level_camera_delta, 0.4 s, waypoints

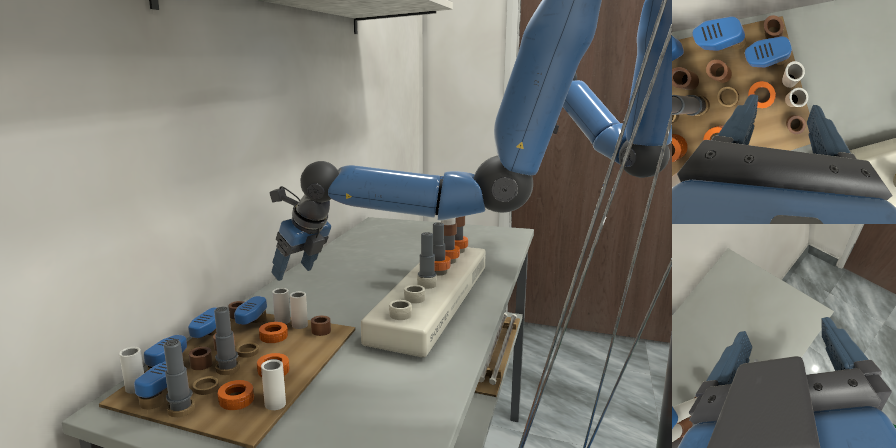R 535 194 1594, -23 71 67, 94 0 33, 94. L -107 379 1052, -32 87 38, 76 -1 65, 65. Base. Camera 542, -1 27 96, 100 5 0

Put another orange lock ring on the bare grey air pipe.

R500500500 L455575489497489498500 B500500500
